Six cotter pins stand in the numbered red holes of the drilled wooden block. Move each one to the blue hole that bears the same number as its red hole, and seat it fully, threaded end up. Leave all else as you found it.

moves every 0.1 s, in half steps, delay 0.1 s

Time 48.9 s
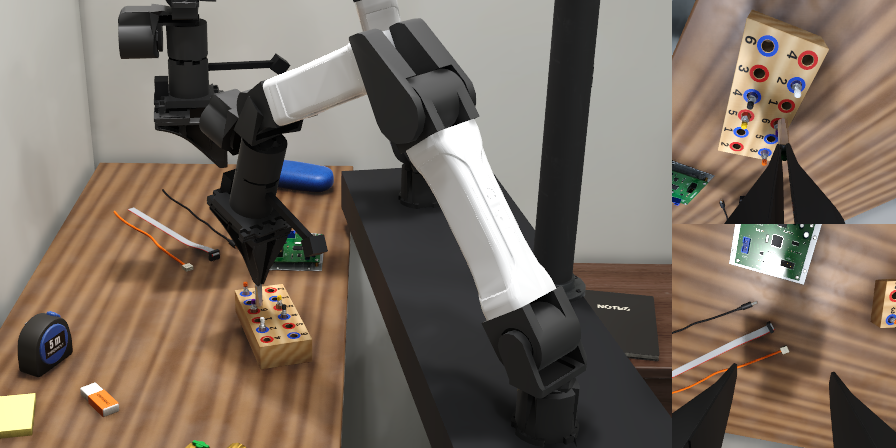C525 R457656635499600499516499401075 L474675581476593527425500433005

L522510555498512498500
L517520547496510498500
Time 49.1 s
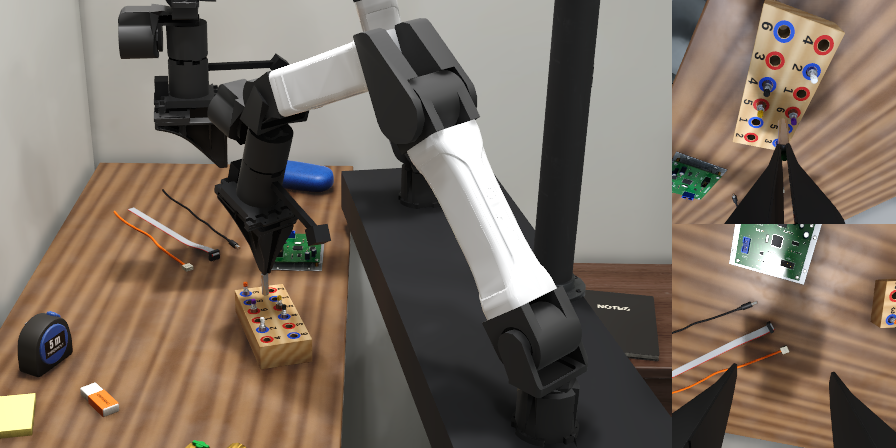C525 R457656635499600499516499401075 L476673586477593528423500436005

L510528537496508498500
L508536524
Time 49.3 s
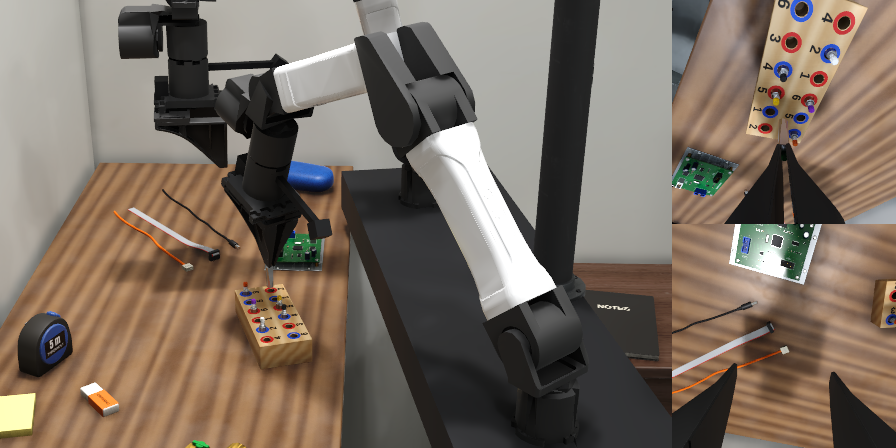C525 R457656635499600499516499401075 L478674591478593529421500439005

L509538513
L507530510500502500500
